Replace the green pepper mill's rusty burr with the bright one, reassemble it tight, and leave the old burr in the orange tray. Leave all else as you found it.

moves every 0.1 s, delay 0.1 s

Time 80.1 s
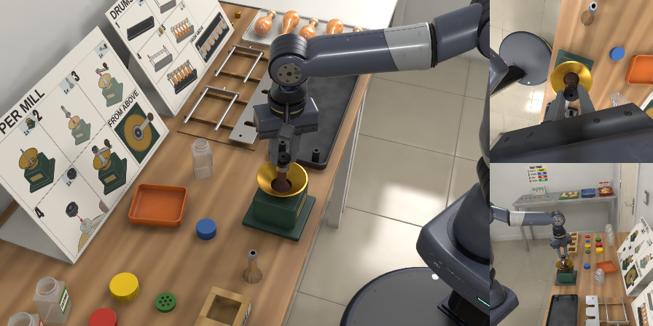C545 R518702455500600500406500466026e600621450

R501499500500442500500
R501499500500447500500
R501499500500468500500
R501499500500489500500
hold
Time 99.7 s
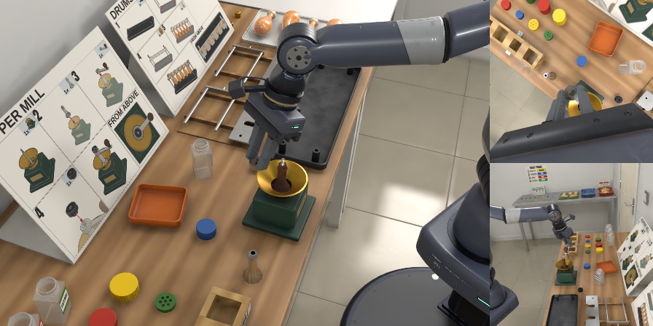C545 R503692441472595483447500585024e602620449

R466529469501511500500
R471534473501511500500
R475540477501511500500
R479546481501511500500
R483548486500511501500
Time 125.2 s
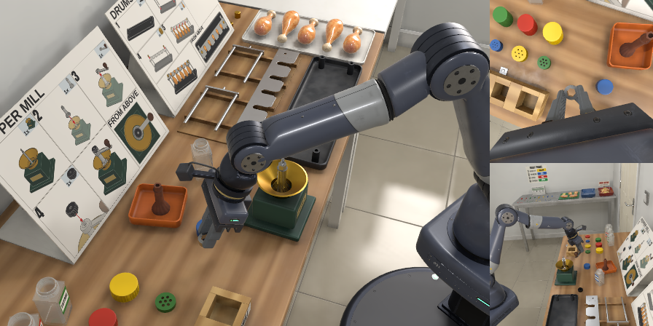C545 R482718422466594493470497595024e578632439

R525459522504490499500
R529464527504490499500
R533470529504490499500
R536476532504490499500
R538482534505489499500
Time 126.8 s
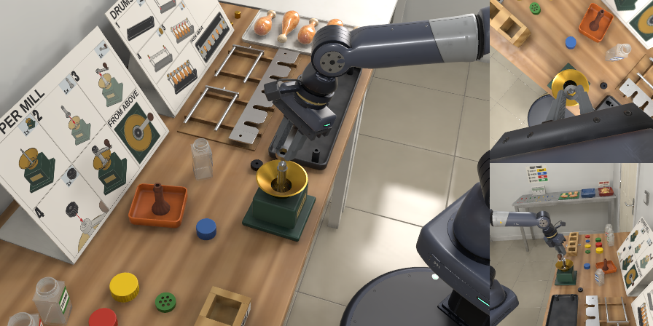C545 R518696455470595494439485578024e617617450

R499514499
R500511499
R501508499
R500504500
R499501500
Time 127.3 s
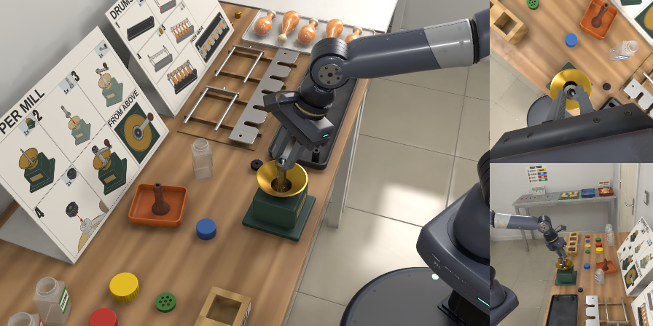C545 R518702454470595495440485578024e615617450

R498501502
R498501503
R498501503
R500501503
R501501504
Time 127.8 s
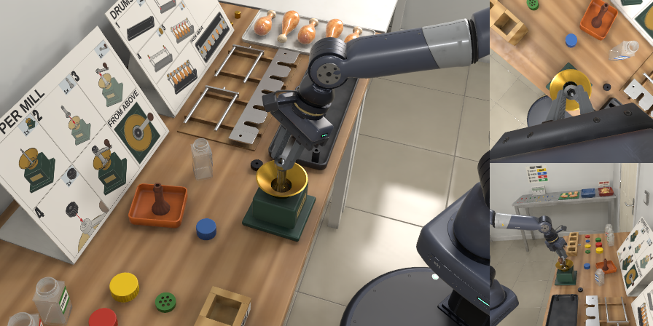C545 R517702455470595494439486578024e614617450

R502502504
R502502504500500499500
R501502503496499499500
R500503502491498499500
R499502501490498499500
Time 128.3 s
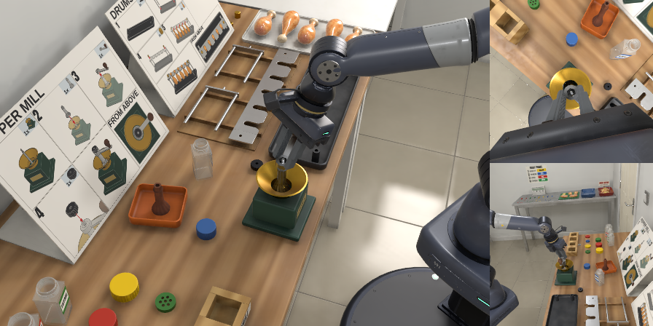C545 R518703455470595490439489578024e614617450

R499501500491499499500
R499500500495500499500
hold
hold
R500502500
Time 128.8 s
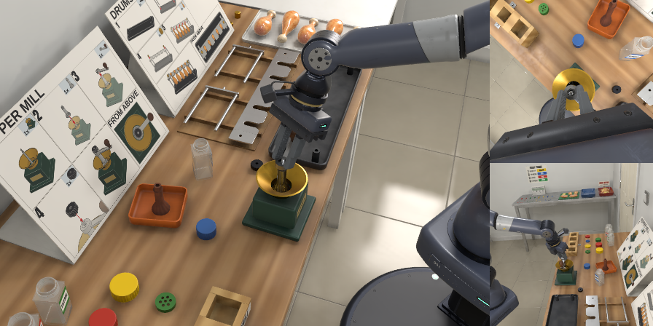C545 R518704455473594478437500578024e611618452

R500504501
R500505501
R500504500
hold
hold
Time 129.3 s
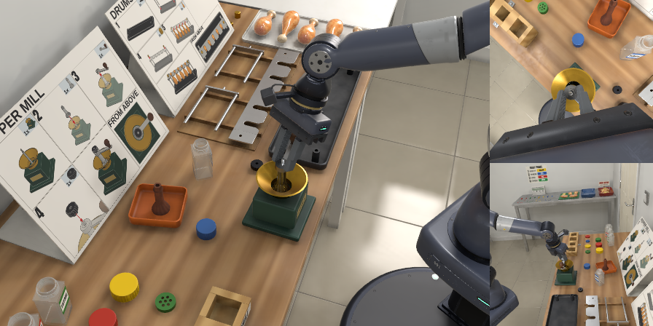C545 R518705455472593478437500578024e611618452

R500501500500500500520
hold
hold
hold
R500496500
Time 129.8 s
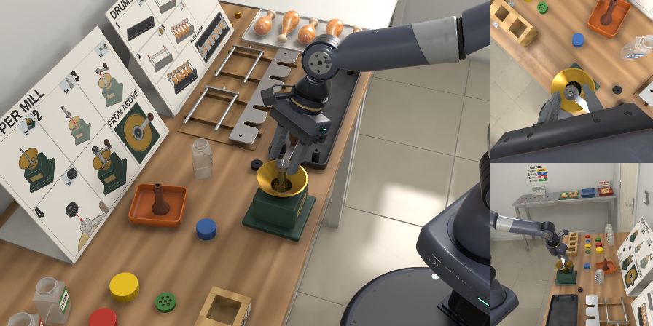C545 R518706455472593478437500578044e611618452

R500488500
R501481501
R500478502
R497477509502496500500
R492478521504491499500
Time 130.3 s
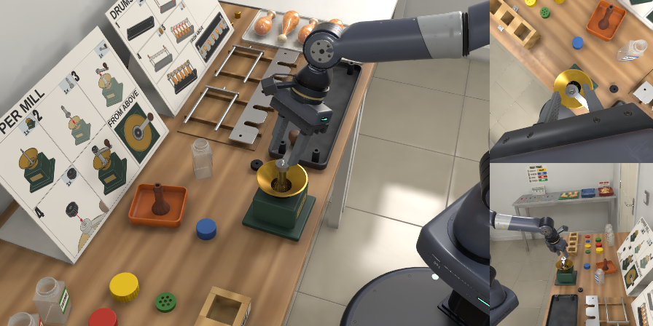C545 R518699456472593478437500578044e613617452

R488484533507486499500
R485492541510480498500
R484504543511475498500
R485520539510474497500
R489533533510474497500
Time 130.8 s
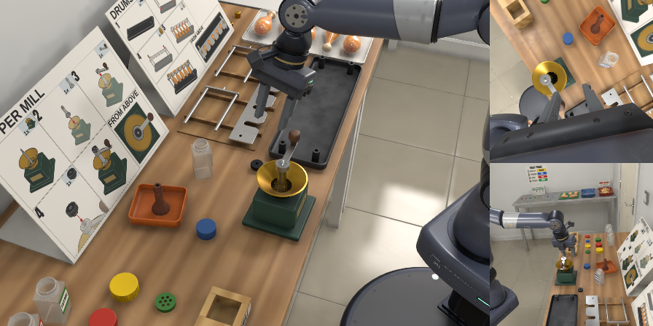C545 R511692474481597484416492554044e602621457

R492540525510474497500
R495545518509474496500
R497548513509474495500
R499548508508475496500
R500547505506477496500
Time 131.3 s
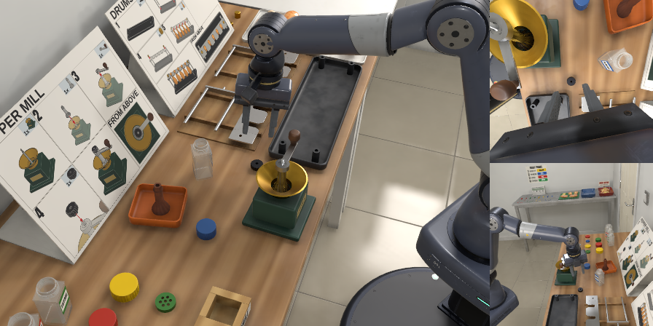C545 R507715487494600494400495505044e586628464

R501540503504483496500
R501527501502492498500
R501516500
R500506500
hold
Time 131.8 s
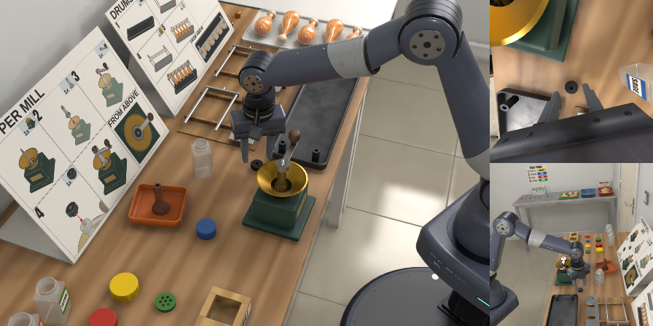C545 R507734489500600499402500479044e577634466

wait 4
R501499499
hold
hold
hold
R501505500
R501510500
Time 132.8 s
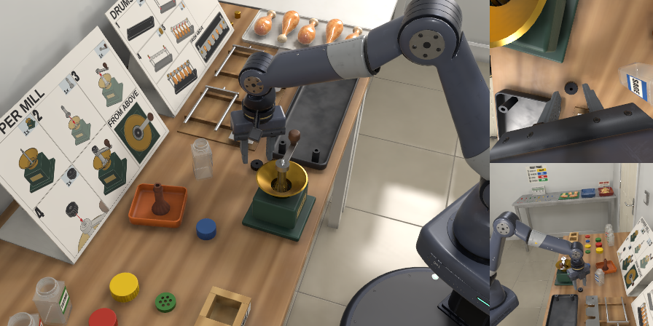C545 R507734488500600500402500480044e577634465

R501512500
R501512500
R500509500
R500505500
hold
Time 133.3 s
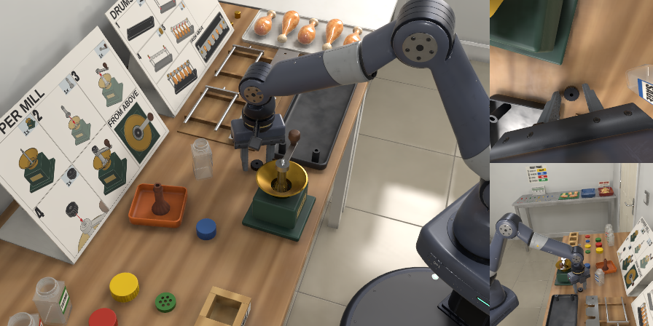C545 R507740489500600499402500480044e575636466

hold
R501499500501500500460
R501499500501500500460
R500499499500500500462
hold
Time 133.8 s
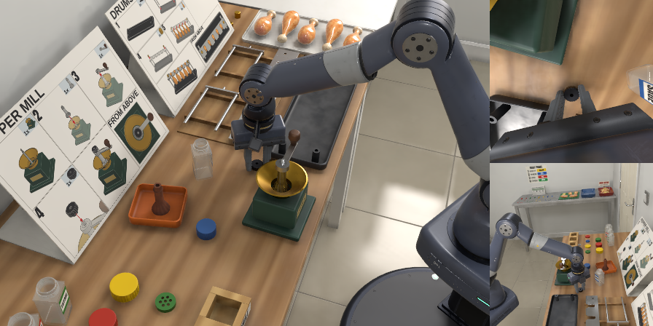C545 R507740489500600500402500480027e575636466

hold
R501500500
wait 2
R501491500500499500500
R501479500500498500500
R501464498500491500500
R502453496500483500500
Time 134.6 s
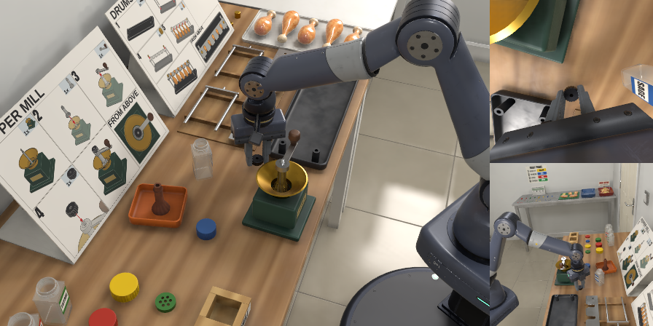C545 R507734488500600500403500477026e577635466

R504448491500476500500
R505448487500472500500
R506451482500471500500
R509453476500471500500
R511458469500470500500
